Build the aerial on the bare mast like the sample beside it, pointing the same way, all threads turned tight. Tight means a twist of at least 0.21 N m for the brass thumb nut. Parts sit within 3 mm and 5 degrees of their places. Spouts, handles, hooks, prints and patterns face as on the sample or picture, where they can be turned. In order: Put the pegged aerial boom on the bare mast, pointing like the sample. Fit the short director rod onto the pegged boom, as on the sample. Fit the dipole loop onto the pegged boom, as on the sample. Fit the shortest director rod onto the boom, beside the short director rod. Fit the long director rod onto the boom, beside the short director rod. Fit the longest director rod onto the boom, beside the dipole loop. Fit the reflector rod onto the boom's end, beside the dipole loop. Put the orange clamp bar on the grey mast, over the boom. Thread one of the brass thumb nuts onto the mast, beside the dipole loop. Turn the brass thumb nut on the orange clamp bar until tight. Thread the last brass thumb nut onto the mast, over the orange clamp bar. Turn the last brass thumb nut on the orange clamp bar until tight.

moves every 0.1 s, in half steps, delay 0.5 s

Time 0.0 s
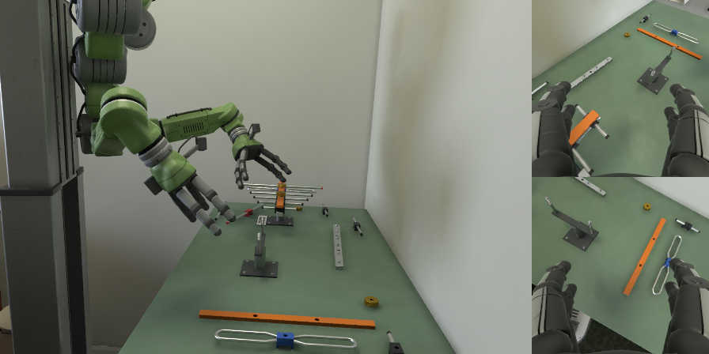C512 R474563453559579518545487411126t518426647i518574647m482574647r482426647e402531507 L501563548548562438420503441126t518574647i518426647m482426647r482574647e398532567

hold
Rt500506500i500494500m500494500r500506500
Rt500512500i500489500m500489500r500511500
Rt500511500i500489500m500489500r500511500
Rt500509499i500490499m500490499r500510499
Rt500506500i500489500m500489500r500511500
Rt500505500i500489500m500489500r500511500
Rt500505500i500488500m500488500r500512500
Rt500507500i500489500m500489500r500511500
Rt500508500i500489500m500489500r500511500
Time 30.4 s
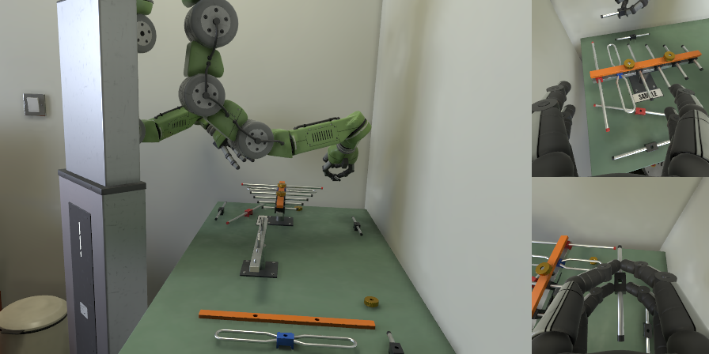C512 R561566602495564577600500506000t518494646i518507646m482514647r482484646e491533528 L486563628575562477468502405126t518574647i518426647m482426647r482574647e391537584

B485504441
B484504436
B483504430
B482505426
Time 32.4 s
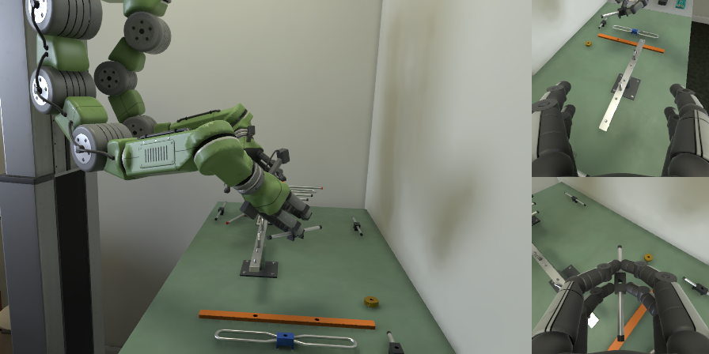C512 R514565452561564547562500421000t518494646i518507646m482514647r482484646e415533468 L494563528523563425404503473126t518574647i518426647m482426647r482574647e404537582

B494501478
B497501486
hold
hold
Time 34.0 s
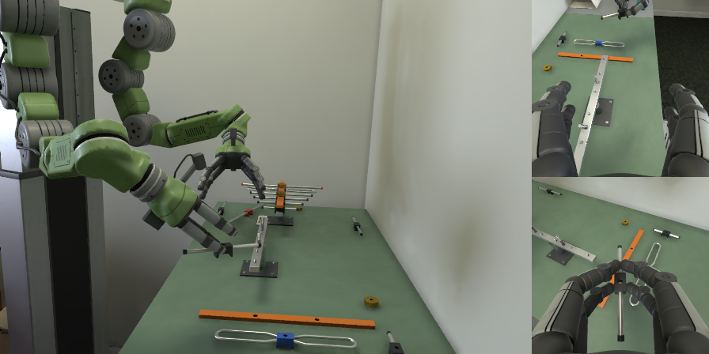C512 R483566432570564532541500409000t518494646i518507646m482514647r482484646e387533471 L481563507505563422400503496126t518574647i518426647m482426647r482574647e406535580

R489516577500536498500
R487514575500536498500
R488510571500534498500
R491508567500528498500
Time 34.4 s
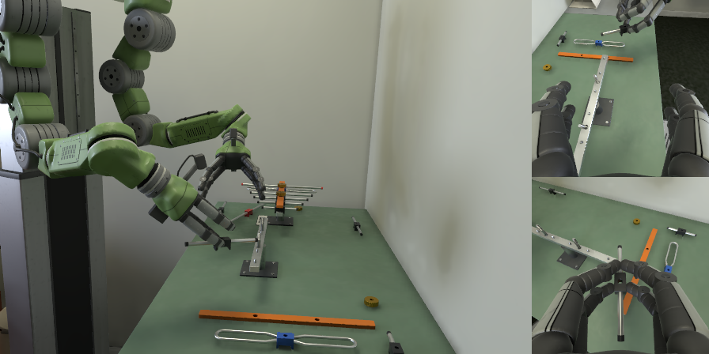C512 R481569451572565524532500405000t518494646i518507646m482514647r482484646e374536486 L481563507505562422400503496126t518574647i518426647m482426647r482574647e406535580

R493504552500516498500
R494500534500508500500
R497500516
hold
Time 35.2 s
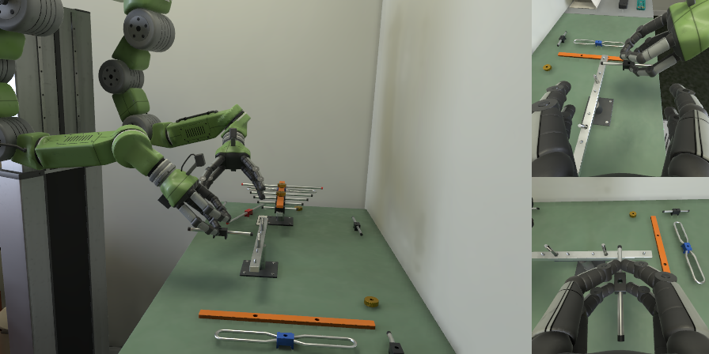C512 R477574476577564496495499400000t518494646i518507646m482514647r482484646e353534491 L481563507505562422400503496126t518574647i518426647m482426647r482574647e406535580

R514500498
R531500497500500498500
R545500497
R555502497500500498500
R561504498500500498500
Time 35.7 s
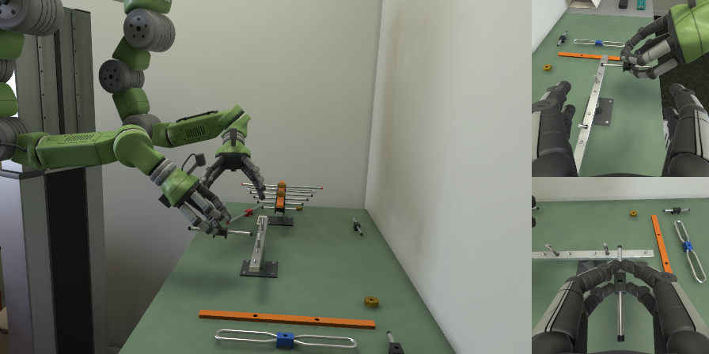C512 R477574477577564495494500400000t518494646i518507646m482514647r482484646e353534491 L481563507505562422400503496126t518574647i518426647m482426647r482574647e406535580

R555508499500500498500
R545510497
R529514499500500498500
R514518500
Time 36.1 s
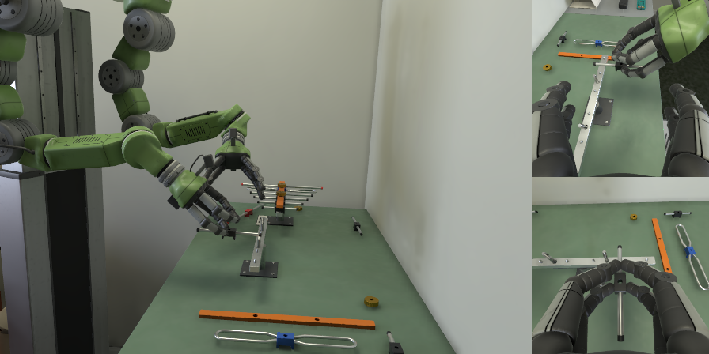C512 R485574476577563496494500400000t518494646i518507646m482514647r482484646e362536489 L481563507505562422400503496126t518574647i518426647m482426647r482574647e406535580

R504518501
R498514500
R496514499
R498514502
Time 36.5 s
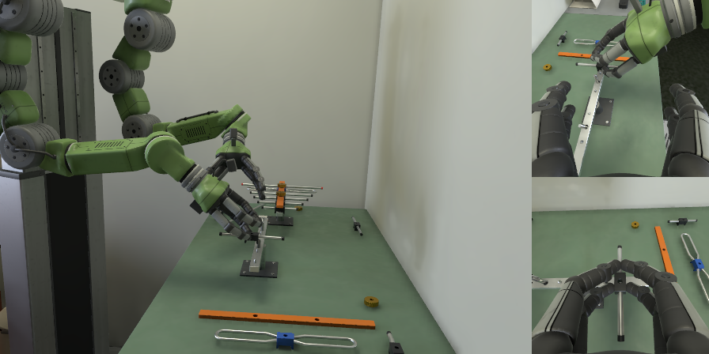C512 R496576476578563496494500400000t518494646i518507646m482514647r482484646e370537488 L482563507505562422400503496126t518574647i518426647m482426647r482574647e406535580

R498512502
R498510500
R498506500
hold
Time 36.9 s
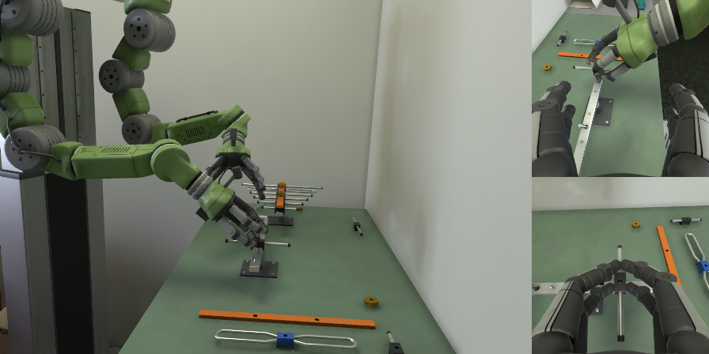C512 R498580475578562496494500400000t518494646i518507646m482514647r482484646e373538488 L481563507505562422400503496126t518574647i518426647m482426647r482574647e406535580

hold
hold
Rt500498500i500501500m500497499r500504499
Rt500491500i500508500m500502499r500499499
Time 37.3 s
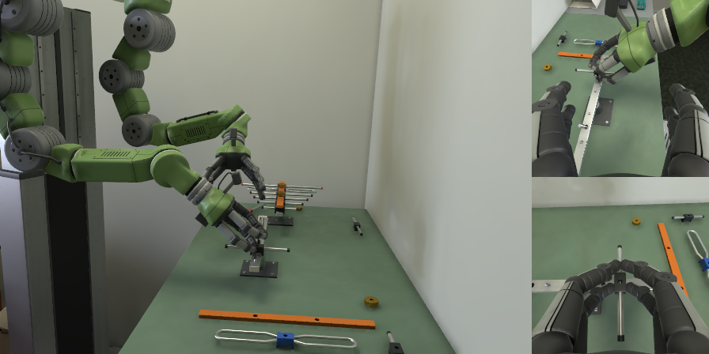C512 R498583475578562496494500400000t518494646i518507646m482514647r482484646e373538488 L481563507505562422400503496126t518574647i518426647m482426647r482574647e406535580

Rt500486501i500513501m500506500r500495500
Rt500488501m500506500r500495500
hold
Ri500503500
hold
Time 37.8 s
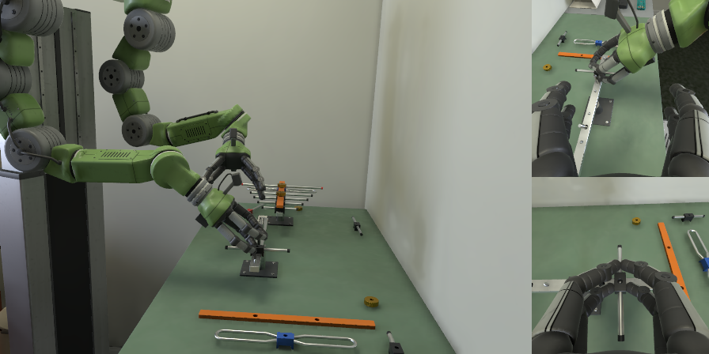C512 R498583475578562496494500400000t518493646i518508646m482515647r482484647e373538488 L481563507505562422400503496126t518574647i518426647m482426647r482574647e406535580

R498496502
R496488501
R494476499
R493460493
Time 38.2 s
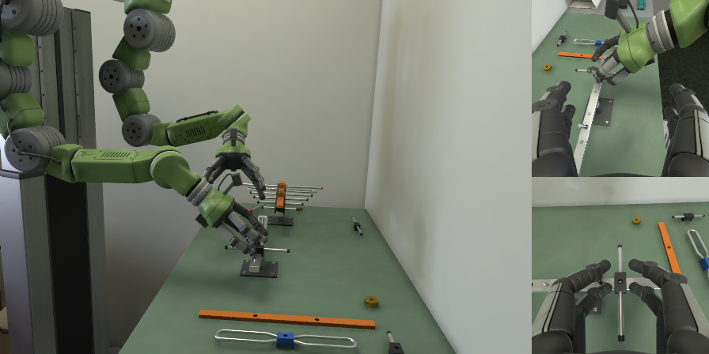C512 R498583475578562496494500400024t518480647i518520647m482520647r482480646e373538488 L481563507505562422400503496126t518574647i518426647m482426647r482574647e406535580

R495454481t500498500i500502500m500501500r500499500
R500474449
R510498418r500499500
R516520403
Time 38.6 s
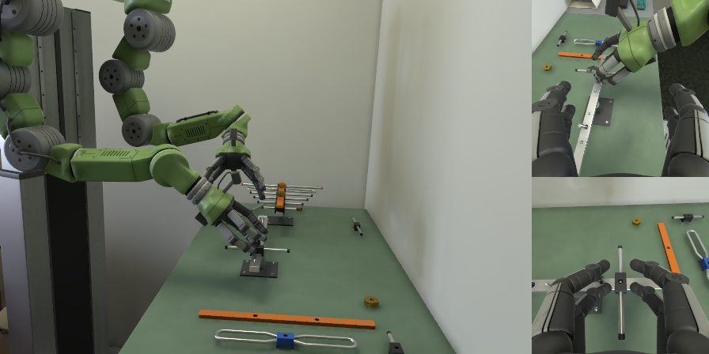C512 R497582476578562496494500400026t518479647i518521647m482521647r482479647e372538488 L481563507505562422400502496126t518574647i518426647m482426647r482574647e406535580

R519530398500502502500
R519534398
R517538401498500502500
R517538401498500502500
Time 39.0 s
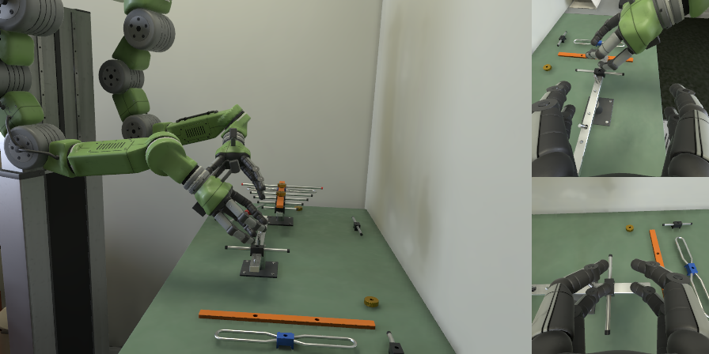C512 R497575468578562496495500400029t518477647i518522647m482522647r482478647e373537488 L481563507505562422400503496126t518574647i518426647m482426647r482574647e406535580

R516536403
R515528409500502502500
R513522421
R509512445
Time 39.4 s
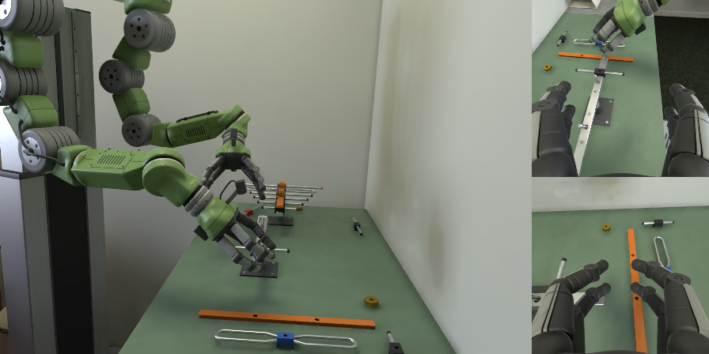C512 R502582446578563496494501400030t518477647i518523647m482522647r482478647e382537483 L482563507505562422400503496126t518574647i518426647m482426647r482574647e406535580

R504504466
R500498486
hold
hold
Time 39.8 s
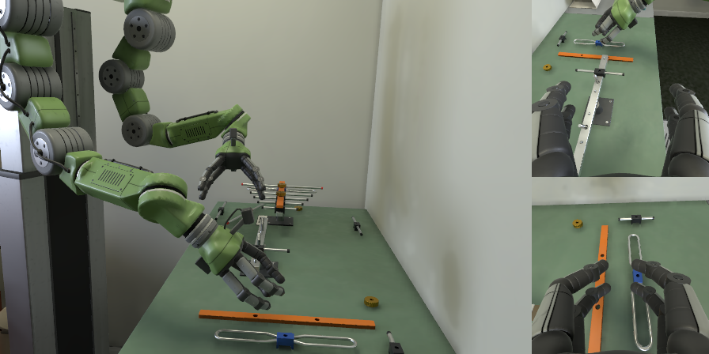C512 R506589425577564496494500400030t518477647i518523647m482522647r482478647e394536473 L481563507505562422400503496126t518574647i518426647m482426647r482574647e406535580

hold
R504504501
R508512501
R514522500500500502500
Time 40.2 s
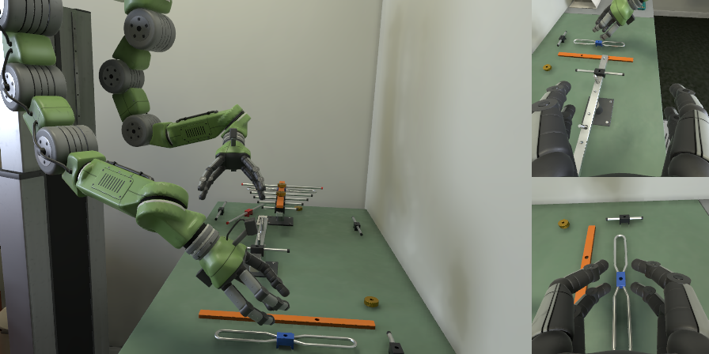C512 R507591419577564496494500400030t518477647i518523647m482522647r482478647e399534467 L481563507505562422400503496126t518574647i518426647m482426647r482574647e406535580

R518532499
R516534499
R510532502t500504500i500497500m500496500r500503500
R504524503t500506500i500494500m500494500r500505500
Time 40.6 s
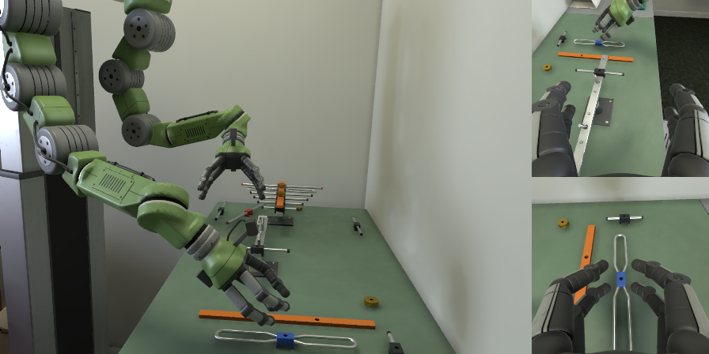C512 R508592419577564495494500400030t518477647i518523647m482522647r482478647e400534467 L481563507505562422400503496126t518574647i518426647m482426647r482574647e406535580

R500516502t500506500m500494500r500505500
Rt500506500i500494500m500494500r500505500
Rt500506500i500494500m500494500r500505500
Rt500506500i500494500m500494500r500505500
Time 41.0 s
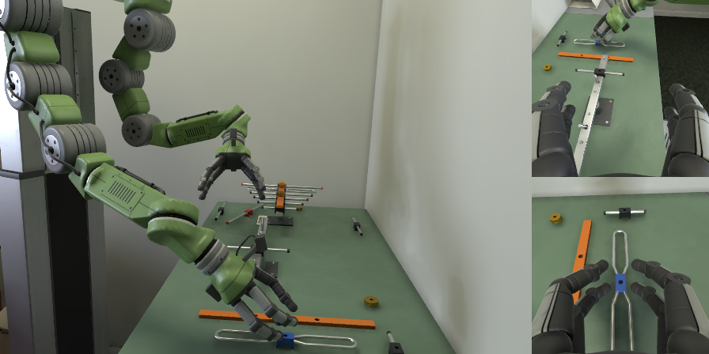C512 R512600418576565495494500400028t518478647i518522647m482521647r482478647e405533464 L482563507505562422400503496126t518574647i518426647m482426647r482574647e406535580

R498500502500498500500t500506500i500494500m500499500r500500499
Rt500506500i500494500m500499499
Rt500506499i500494499r500500499
Rt500502500m500496499
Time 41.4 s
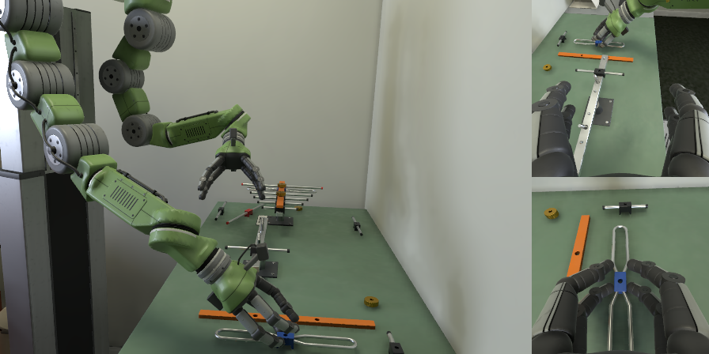C512 R512602419576565495494500400015t518485647i518516647m482516647r482483647e406533464 L481563507505562422400503496126t518574647i518426647m482426647r482574647e406535580

Rt500505497i500492496m500488496r500509497
Rt500507496i500490495m500486495r500512496
Ri500490495m500487495
Rt500502499i500497499m500494498r500506499
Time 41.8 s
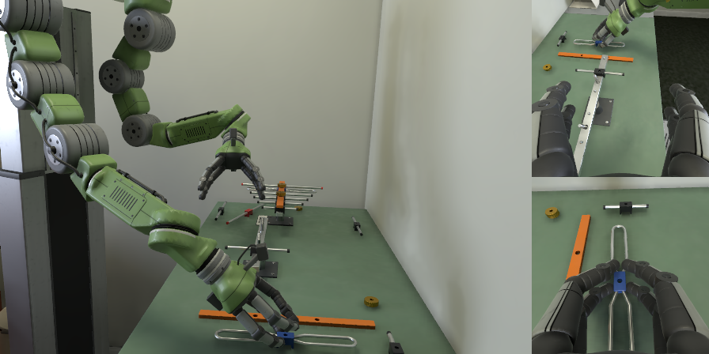C512 R512602419576565496495500400000t518493647i518509647m482515648r482483647e406533463 L481563507505562422400503496126t518574647i518426647m482426647r482574647e406535580

R500494500t500501499 L503500505
R500484500r500506498 L511500510
R497470504 L525500520500498500500
R496454511 L545500534502494500500
R491442529r500506498 L563500545502486500500
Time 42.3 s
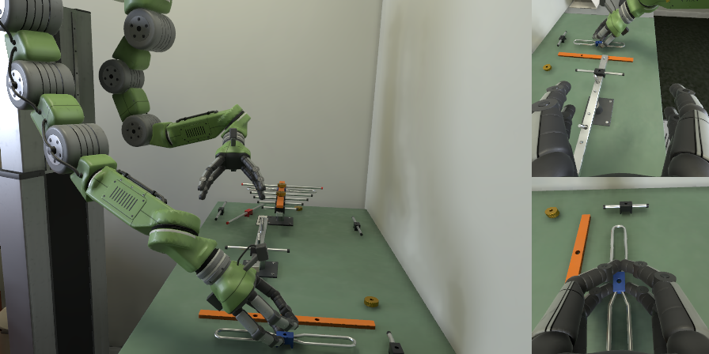C512 R512602419576565496495500400000t518495646i518507646m482512647r482483646e406533463 L481563507505562422400503496126t518574647i518426647m482426647r482574647e406535580

R483436552 L574502553504478501500
R478438571 L579504560504472501500
R474446585 L583504563506468501500
R472452593 L583504561506468503500
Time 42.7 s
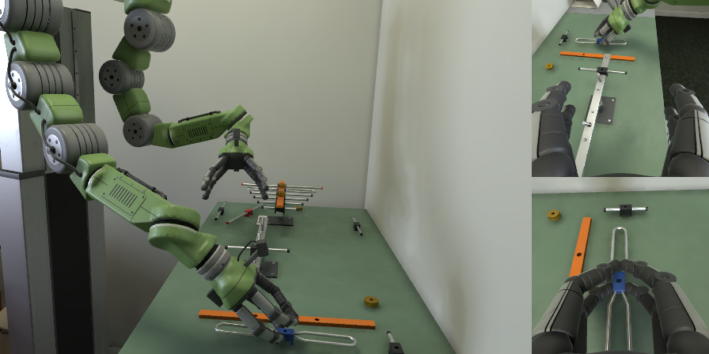C512 R511598419576565496495500400000t518494646i518507646m482513647r482483647e403533465 L486563510505563422400502495126t518574647i518426647m482426647r482574647e409536578

R472458595 L583504559506468503500
R472462595e447508540 L584506557506468501500
R472466597e447506536 L584506557506466501500
R470468596t500503499e448500530 L583504559506466503500
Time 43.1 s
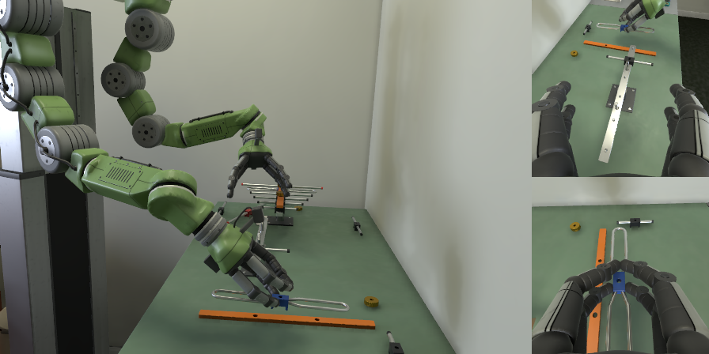C512 R509587429576565496495500400000t518494646i518507646m482513647r482483647e396535472 L500564520515564425402502481126t518574647i518426647m482426647r482574647e415536577

R469470598e450496522 L583502559506468503500
R469474598e453496516 L580504556504472503500
R469476598500500500500e456494509 L573502551504480501500
R469478598e461494504 L556502540504488501500
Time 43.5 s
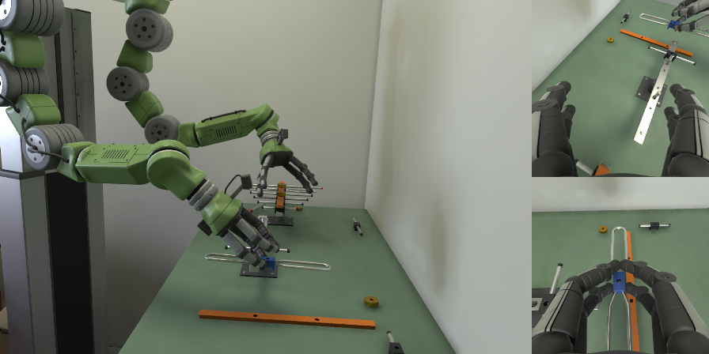C512 R502577448576565495494499400000t518494646i518507646m482513647r482483647e384536482 L519565533530567432409500459126t518574647i518426647m482426647r482574647e424535577

R469484600e466496496 L538500527
R467488600 L520498514
R467492600t500502499 L505496505500498498500
R467500598
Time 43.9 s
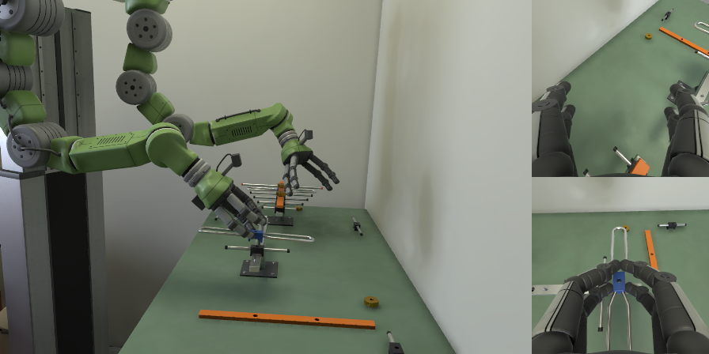C512 R495570472576565495494499400000t518494646i518507646m482513647r482483647e371535488 L540567547543570443421499439126t518574647i518426647m482426647r482574647e438533579

R467512598
R470520592
R475528577t500503499
R480528559
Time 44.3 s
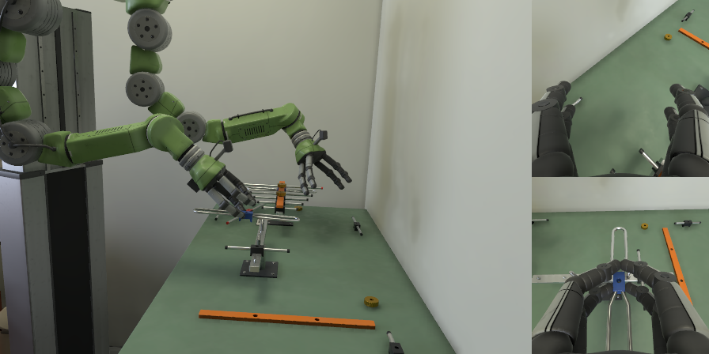C512 R489567494576565494494499400000t518494646i518507646m482513647r482483647e364534487 L548567552545571445423500436126t518574647i518426647m482426647r482574647e443532580

R485524538
R492514521
R495506507t500502499
hold
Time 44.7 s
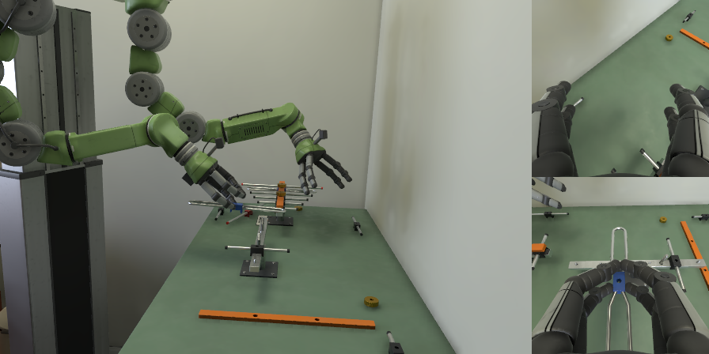C512 R483569512576565494494499400000t518494646i518507646m482513647r482483647e365535485 L547567552546571446423500436126t518574647i518426647m482426647r482574647e442532580

hold
hold
hold
hold
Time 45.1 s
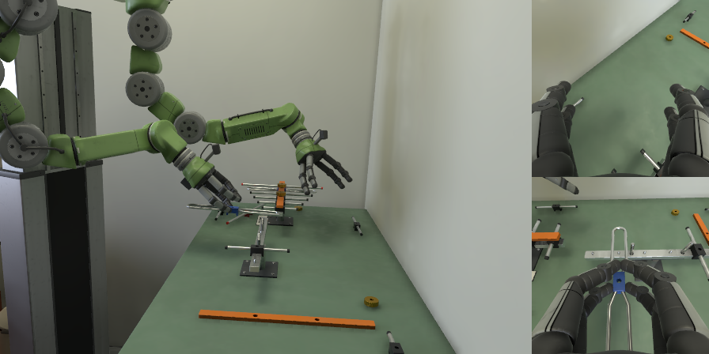C512 R480575522576565495494499400000t518494646i518507646m482513647r482483647e367536485 L547567552546571446423500436126t518574647i518426647m482426647r482574647e442532580

R498498498t500503499
L496498499
hold
Rt500502499
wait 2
R502498498
